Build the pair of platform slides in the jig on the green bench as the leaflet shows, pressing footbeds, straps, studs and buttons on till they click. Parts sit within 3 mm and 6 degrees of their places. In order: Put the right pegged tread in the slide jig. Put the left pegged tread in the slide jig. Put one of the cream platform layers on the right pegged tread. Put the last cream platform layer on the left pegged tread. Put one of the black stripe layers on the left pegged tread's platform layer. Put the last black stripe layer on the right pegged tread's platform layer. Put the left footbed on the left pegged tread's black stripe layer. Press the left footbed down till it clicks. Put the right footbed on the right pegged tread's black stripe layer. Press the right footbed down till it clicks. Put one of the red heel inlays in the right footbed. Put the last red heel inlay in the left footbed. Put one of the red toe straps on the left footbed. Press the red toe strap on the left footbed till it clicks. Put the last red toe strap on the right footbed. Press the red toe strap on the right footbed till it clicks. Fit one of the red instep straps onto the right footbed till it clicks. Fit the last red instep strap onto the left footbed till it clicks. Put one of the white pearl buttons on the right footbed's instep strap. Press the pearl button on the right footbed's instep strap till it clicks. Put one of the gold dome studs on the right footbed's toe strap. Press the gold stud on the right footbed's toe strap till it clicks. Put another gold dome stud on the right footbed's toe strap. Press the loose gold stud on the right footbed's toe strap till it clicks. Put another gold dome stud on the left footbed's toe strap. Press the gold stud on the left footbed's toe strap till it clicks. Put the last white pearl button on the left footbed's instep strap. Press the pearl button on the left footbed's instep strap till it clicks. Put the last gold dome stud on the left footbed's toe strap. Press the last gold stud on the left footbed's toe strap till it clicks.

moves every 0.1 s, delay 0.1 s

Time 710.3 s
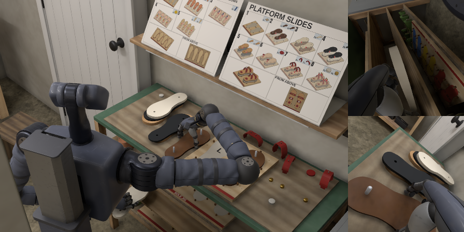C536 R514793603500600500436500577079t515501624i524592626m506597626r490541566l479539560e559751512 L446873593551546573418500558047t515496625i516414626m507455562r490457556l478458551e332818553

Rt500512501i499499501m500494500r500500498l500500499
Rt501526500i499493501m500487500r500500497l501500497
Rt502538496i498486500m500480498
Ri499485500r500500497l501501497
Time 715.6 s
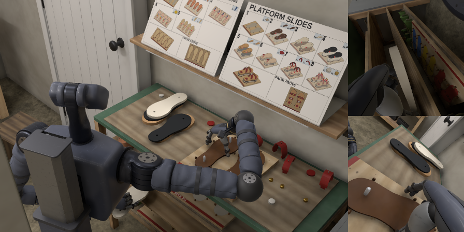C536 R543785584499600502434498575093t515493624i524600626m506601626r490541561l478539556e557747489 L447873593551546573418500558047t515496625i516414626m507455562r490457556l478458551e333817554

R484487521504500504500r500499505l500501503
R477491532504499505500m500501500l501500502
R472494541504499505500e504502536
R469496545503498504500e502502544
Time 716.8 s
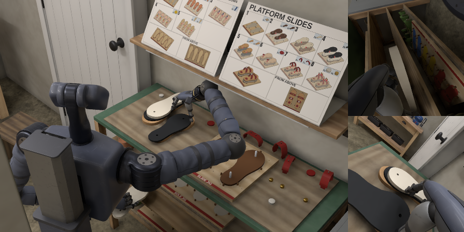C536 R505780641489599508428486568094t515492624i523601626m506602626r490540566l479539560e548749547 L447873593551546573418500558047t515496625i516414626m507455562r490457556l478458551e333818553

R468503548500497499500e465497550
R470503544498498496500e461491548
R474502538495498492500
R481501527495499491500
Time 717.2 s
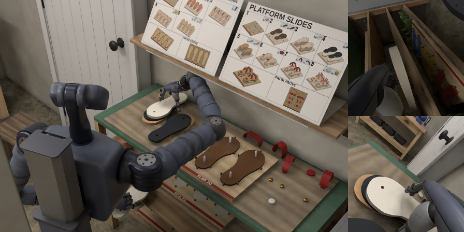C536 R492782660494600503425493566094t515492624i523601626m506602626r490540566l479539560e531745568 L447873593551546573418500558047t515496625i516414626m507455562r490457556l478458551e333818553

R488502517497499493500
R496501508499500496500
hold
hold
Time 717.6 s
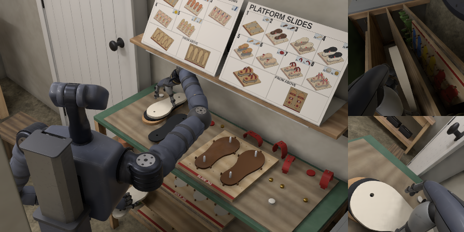C536 R489782665500600500425500566094t515492624i523601626m506602626r490540566l479539560e523743574 L447873593551546573418500558047t515496625i516414626m507455562r490457556l478458551e333818553

hold
R500505500
R500509500
R500511499
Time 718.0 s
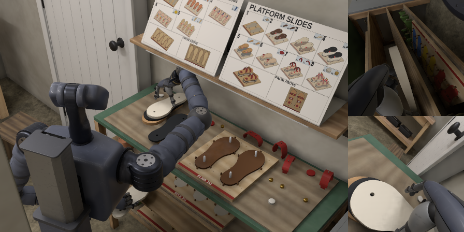C536 R489784665500600500425500566094t515492624i523601626m506602626r490540566l479539560e524744574 L446873593551546573418500558047t515496625i516414626m507455562r490457556l478458551e332818553

R500510499t500504500i500498500m500497500
R500508500t500511500i500490500m500489500
R500505500t500511500m500489500
Rt500508499i500491499m500490499
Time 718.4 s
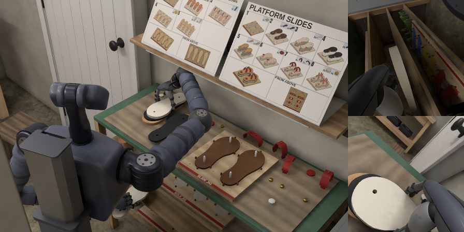C536 R489788665500600500425500566079t515500624i523594626m506593626r490540566l479539560e524746574 L446873593551546573418500558047t515496625i516414626m507455562r490457556l478458551e332818553

Rt500503501i500502500m500501500
Rt500511502i500498501m500499500r500500497l500500498
Rt501520502i500494502m500496500l501500497
Rt501520501r500500497
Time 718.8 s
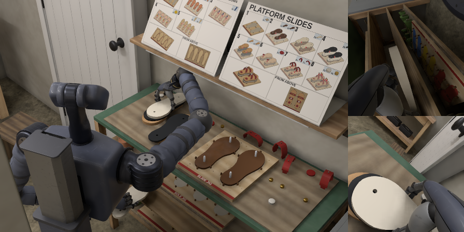C536 R489788664500600500425500566074t515504626i523595626m506591625r490540564l479539558e524746574 L447873593551546573418500558047t515496625i516414626m507455562r490457556l478458551e332818553

Rt501519499i499488501m500492499r500500497l501501497
Ri499487500r500500497
Rm500492499l500500498
Rt501518498i499488500m500491499r500500497l500500498
Rt501520498i499488500l500500498
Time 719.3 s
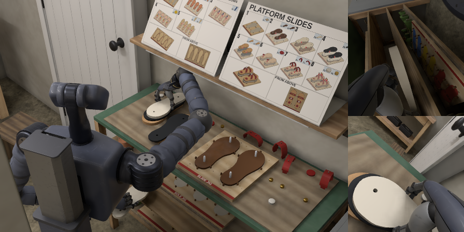C536 R489788664500600500425500566069t515506625i523592626m506588625r490540560l479539554e524746574 L446873593551546573418500558047t515496625i516414626m507455562r490457556l478458551e332818553

Rt501518498r500501497l500501498
R500498500t501515499i500490500m500494499l500501498
R500496499500500501500t501513500i500491501m500495500
R502492497501502502500t501511500i500492501m500496500r500501499l500501499
R505489493502506502500i500493500m500497500l500501499
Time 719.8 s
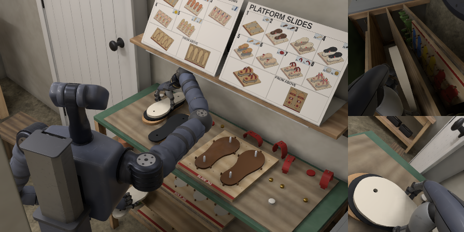C536 R489787664499600500425499566067t515507625i524591626m506587625r490541557l479540552e525746573 L446873593551546573418500558047t515496625i516414626m507455562r490457556l478458551e332818553

R510489486504514503500t501510500r499501499
R515491479506520505500i499494500r499501499l500501499
R520493471506525505500t501509500e543492454
R522495467506529504500r500502499e539486451
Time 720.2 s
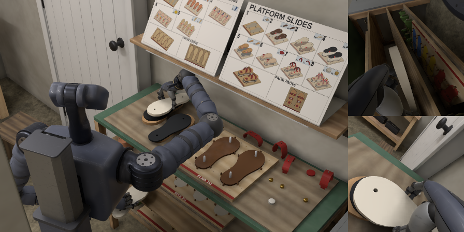C536 R494783658495600508442491581068t515507625i524591625m506587625r490542556l478542551e541744558 L446873593551546573418500558047t515496625i516414626m507455562r490457556l478458551e332818554

R523495465504530503500
R523494464501530502500t500509500m500498500
R524494464499530501500
R525494465498529501500
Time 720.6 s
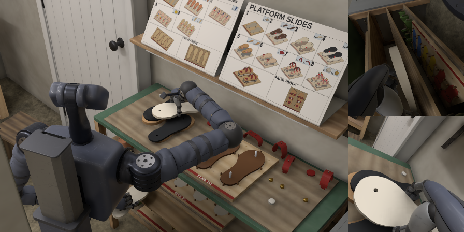C536 R505780642498599515484485597068t515506625i523592625m506587625r490543556l478542551e552739540 L447873593551546573418500558047t515496625i516414626m507455562r490457556l478458551e332818554

R526494465497529501500
R527496465496530500500
R527497465496530500500e505492482
R526498465497530500500
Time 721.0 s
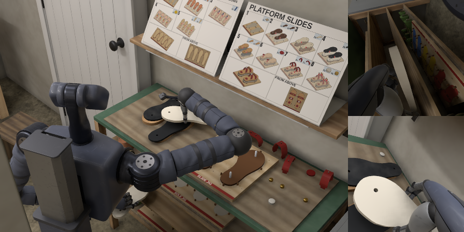C536 R516778627502599512527488595069t515506625i523592625m506588625r490543556l478542551e555736530 L447873593551546573418500558047t515496625i516414626m507455562r490457556l478458551e332818554

R526498465498530500500
R527498465498530501500
R527498465497530501500
R527498465497531501500
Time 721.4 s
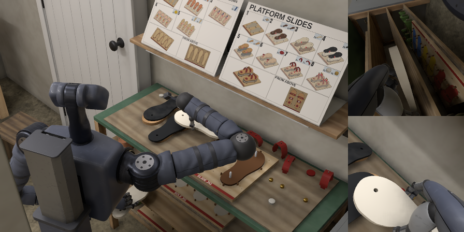C536 R528777611505599509566490574069t515506625i523592625m506588625r490543556l478542551e557736522 L447873593551546573418500558047t515496625i516414626m507455562r490457556l478458551e333818554

R527498465497531501500e502496488
R527498465497530501500
R527497464498530502500
R527498464498530502500
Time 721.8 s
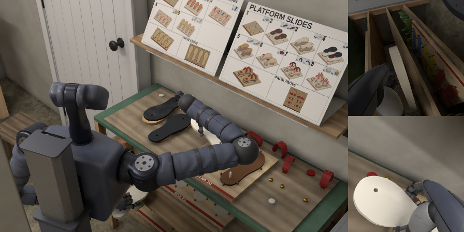C536 R539776596506600504592493538069t515506625i523592625m506588625r490543556l478542551e558736516 L446873593551546573418500558047t515496625i516414626m507455562r490457556l478458551e332818553

R528498464498530502500
R527498464498530502500e501499484
R527498464498530502500e499488482
R527499464498530502500e497478479
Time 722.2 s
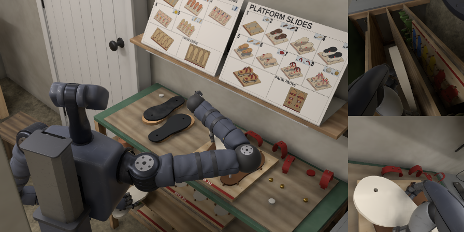C536 R551776580504600502600496495069t515506625i523592625m506588625r490543556l478542551e558735507 L447873593551546573418500558047t515496625i516414626m507455562r490457556l478458551e332818553

R527499465499530502500e496477478
R527500466499530502500e496482480
R525502470499527502500e496486483
R521503475500522502500e496490486
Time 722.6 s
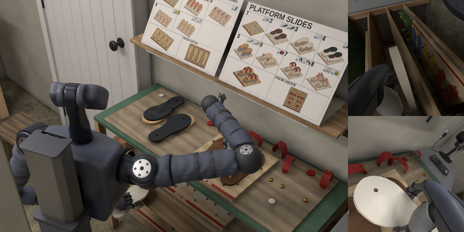C536 R563776565501600500588499452069t515506625i523592625m506588625r490543556l478542551e557727498 L447873593551546573418500558047t515496625i516414626m507455562r490457556l478458551e333818554

R514504482500516501500e498495490
R509505488499510501500e499499496
R504504495499505500500
R501501499
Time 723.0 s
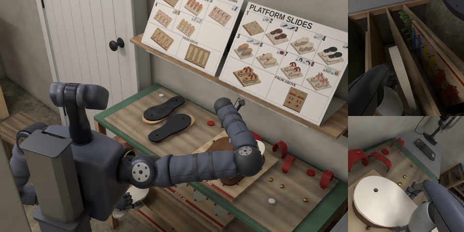C536 R568778558499600500576501435069t515506625i523592625m506588625r490543556l478542551e556726495 L446873593551546573418500558047t515496625i516414626m507455562r490457556l478458551e332818553

hold
hold
R499500501499500501500
R499501502498500502500
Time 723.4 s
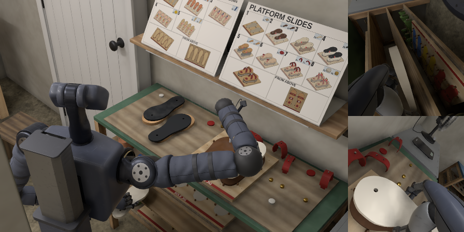C536 R568778558500600500575500434069t515506625i523592625m506588625r490543556l478542551e556726496 L446873593551546573418500558047t515496625i516414626m507455562r490457556l478458551e332818553

R500502501
R500503500500501501500
R500504500
R500506500
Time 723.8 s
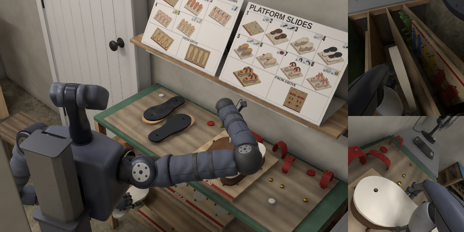C536 R568779558497600498575501434069t515506625i523592625m506588625r490543556l478542551e556726497 L447873593551546573418500558047t515496625i516414626m507455562r490457556l478458551e332818553

R499509500
R499511500
R500512500
R500510500
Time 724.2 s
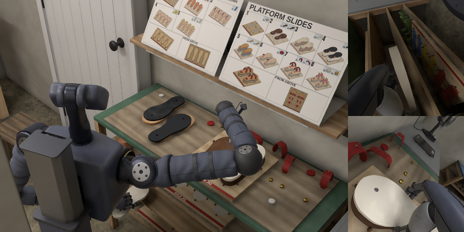C536 R568783559497600498575501434069t515506625i523592625m506588625r490543556l478542551e556727497 L447873593551546573418500558047t515496625i516414626m507455562r490457556l478458551e332818553

R500508500
R500505500e502508499
R500503500
hold
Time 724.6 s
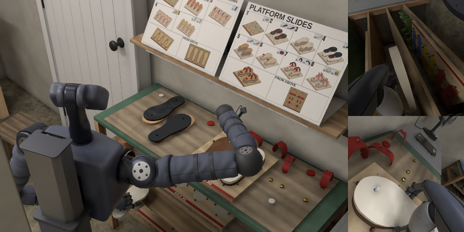C536 R568787558497600498575501434069t515506625i523592625m506588625r490543556l478542551e557729497 L447873593551546573418500558047t515496625i516414626m507455562r490457556l478458551e333818553

hold
R500499500t500506500i500495501m500498500 L495496501500504501500
Rt500502500i500498500m500499500 L490491501499508502500
Rt500499500i500501500m500501500 L484484501498513504500
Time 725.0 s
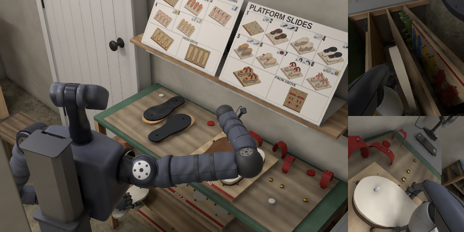C536 R568787558497600498575501434069t515506625i523592626m506588625r490543556l478542551e557729497 L445872594554546571421499561047t515496625i516414626m507455562r490457556l478458551e329815560

Rt500498500i500502500m500502500 L478478501498518506500
Rt500497500i500503500m500504500 L470471501498520508500
R500499500500499500500t500496500i500504500m500505500 L463466502498519510500e474436567
R500495499503497498500t500490500i500506500m500510500r500498504l500498504 L460461501500516511500e475435546
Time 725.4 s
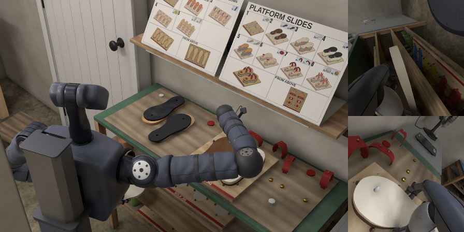C536 R568787559497600498575501434075t515503625i523595625m506591625r490543556l478542551e557729497 L435861593565554554439494579047t515496625i516414626m507455562r490457556l478458551e318794588

R500490498507494496500m500509500l500499503 L462459499501514510500e477438529
R503486497511489493500r500498507l501498506 L467460501502511507500e479445514
R507485499515485489500r500500504e497532464 L472463506502508504500e481454502
R513486501519481486500r500500502l500500503 L476466510501506502500
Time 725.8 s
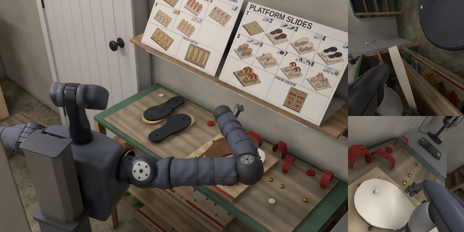C536 R569782559505599511583502444092t515494625i523601625m506600625r490541561l478540555e556737486 L419845594566561544455485588047t515496625i516414626m507455562r490457556l478458551e308770595

R519488503520479483500r500500502l500500502 L479467512500505500500
R521489503520478481500r500500502l500500502e480545453 L481467512500505497500
R521491502518476479500l501499502e472545451 L482466511500505494500
R518492498515475478500r500500502 L483464508500505491500
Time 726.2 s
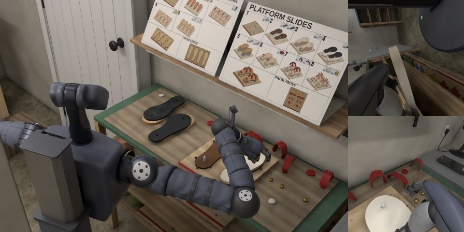C536 R578776561521588542596491472092t515493625i523600625m506600625r490541564l478540558e548757466 L410830599570560538462485591047t515496625i516414626m507455562r490457556l478458551e301755590

R513493494512474478500 L485461506500505488500
R507493490509475478500r500499501 L489457505500503484500
R501493486506475478500r500499501 L494456507501501481500
R494494483502475478500 L503460510501499481500
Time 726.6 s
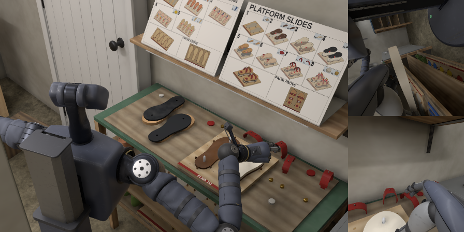C536 R583772559526572564592462505092t515493625i523600625m506600625r490541566l479539559e530771448 L405812601582545534465493594047t515496625i516414626m507455562r490457556l478458551e297742582

R488494481498475478500 L513465512501497483500
R483494480493477482500 L525471515500496485500
R481494480488479486500e477446472 L536476516498495487500
R481493485483482490500e487434483 L547481517496493490500
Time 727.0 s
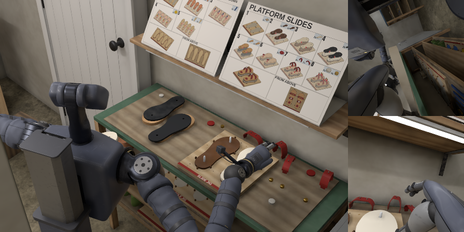C536 R577769550523570567570440539092t515493625i523600625m506600625r490540566l479539559e515758434 L413797607589524538461501592047t515496625i516414626m507455562r490457556l478458551e298747585

R482492491479485493500 L555485515496492494500
R480492496475487496500e500431504 L559487512496492496500
R477491499473487499500e503453508 L559488509495492497500
R472490498472485502500e507470509 L560487504495492499500
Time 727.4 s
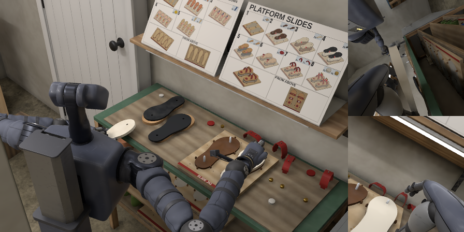C536 R568766546518587545553452571092t515493625i523600625m506600625r490540566l479539559e514731434 L436790613586519547451511587047t515496625i516414626m507455562r490457556l478458551e310764601

R469490496472484504500e513482511 L561486499495492500500
R471490495476484506500 L562486493496493501500
R475491495480485507500 L562487488496494502500
R482493496486489506500 L562487483497495503500
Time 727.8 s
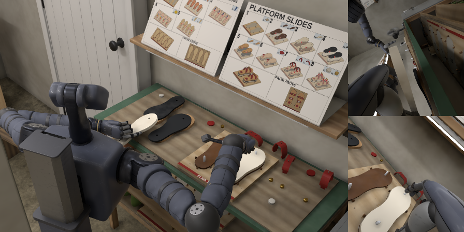C536 R555762543506599512535486593092t515493625i523600625m506601625r490540566l479539559e521725440 L462784612581523554442516580047t515496625i516414626m507455562r490457556l478458551e335769620

R488495497491493504500 L561487479498496504500e578500530
R494497498495496503500 L560488476499497505500
L559489475499498505500
L560491476498499505500
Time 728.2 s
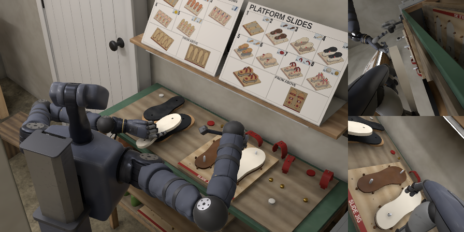C536 R550760542500600500526500597092t515493625i523600625m506601625r490540566l479539559e524724442 L488779603576529557437514576047t515496625i516414626m507455562r490457556l478458551e370767630

L560492476498500505500
L560493476499500505500
L560494476499500505500e569479486
L559496475499500505500e564477481
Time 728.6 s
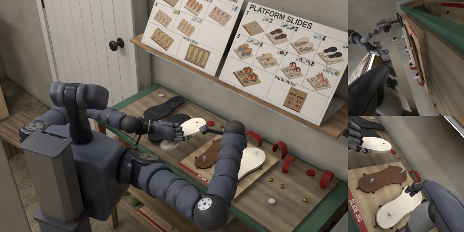C536 R550761542500600500526500597092t515493625i523600625m506601625r490540566l479539559e524724442 L514776593574536557436511576047t515496625i516414626m507455562r490457556l478458551e401760627

L557498475499500506500e560479475
R499500500 L549501478500500506500e550483474
L539504482501500505500e539485476
L525506489501500505500e528487481
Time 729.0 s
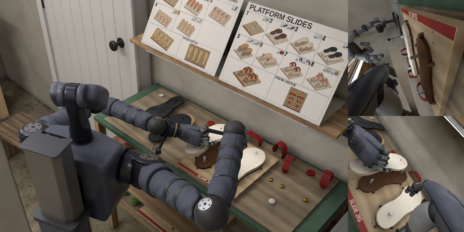C536 R550761541500600500526500597092t515493625i523600625m506601625r490540566l479539559e524724442 L537776583570543557435505576047t515496625i516414626m507455562r490457556l478458551e423752616

L513507495502500505500
L504505499
L501502500
hold
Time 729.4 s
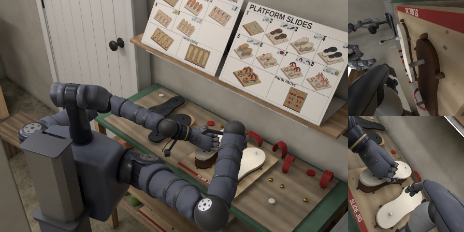C536 R550761541500600500526500597092t515493625i523600625m506601625r490540566l479539559e524725442 L542779581568546558435500576047t515496625i516414626m507455562r490457556l478458551e427749613

hold
L500501499501501499500
L501502499503501497500e500513499
L501503500e499518499
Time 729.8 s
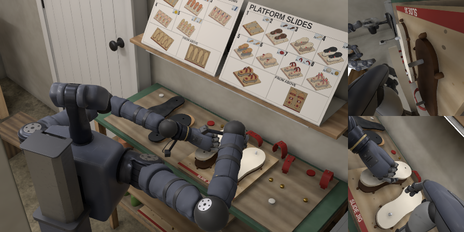C536 R550761541500600500526500597092t515493625i523600625m506601625r490540566l479539559e524724442 L542779581569544558435500576047t515496625i516414626m507455562r490457556l478458551e426752613

L500504501e499515499
R500500500 L500505501
L500506500
L499509500
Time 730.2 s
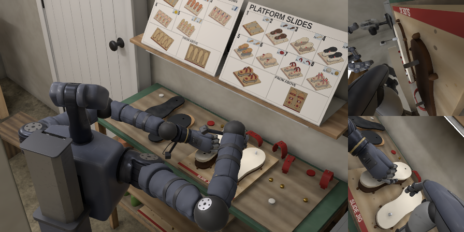C536 R550761542500600500526500597092t515493625i523600625m506601625r490540566l479539559e524724442 L543781581569542558435500576047t515496625i516414626m507455562r490457556l478458551e426756613

L499511500
L500512500
L500510500
L500507500
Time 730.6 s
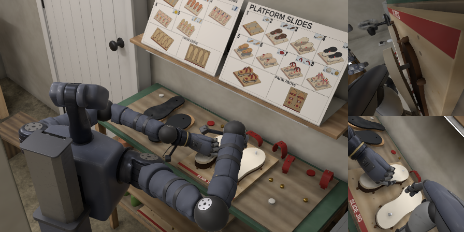C536 R550761542500600500526500597092t515493625i523600625m506601625r490540566l479539559e524724442 L542786581569542558435500576047t515496624i515414626m507455562r490457556l478458551e426760612

L500506500
hold
hold
Lt500492501i500508500
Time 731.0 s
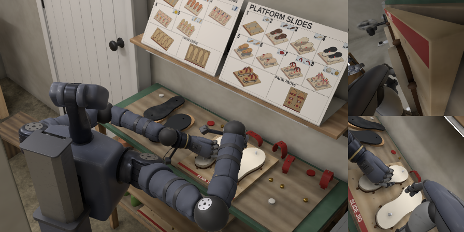C536 R550761542500600500526500597092t515493625i523600625m506601625r490540566l479539559e524724442 L542788581569543558435500576048t514498624i515414626m507455562r490457556l478458551e426761612

L500500500t500497500i500503500
Lt500501500i500499500
Lt500502500i500498500
Lt500503500i500497500
L499498500t500504500i500496500
L498491501t500509500i500488500m500501505r500502504l501502503
L495483502499498501500m500501506r500501504l500501503
L486479504496495504500t500504500m500500506r500502507l500501504
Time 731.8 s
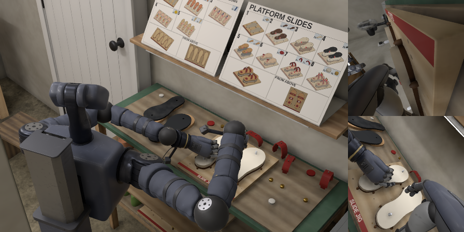C536 R550761542500600500526500597092t515493625i523600625m506601625r490540566l479539559e524724442 L542785581569543559435500576061t514506625i515403626m507456565r490458558l478459553e425758613

R499500501t500499500i500501500m500501500 L477479508493492506500m500500506l500501502
R497502507500498500500 L467482514490488508500m500500505r500500504l501502504
R493504516501495501500 L459485521489485509500t501499500m499501505r500500502e480481516
R489506527503491502500 L455489525488484510500r500500502l501501503e474471519
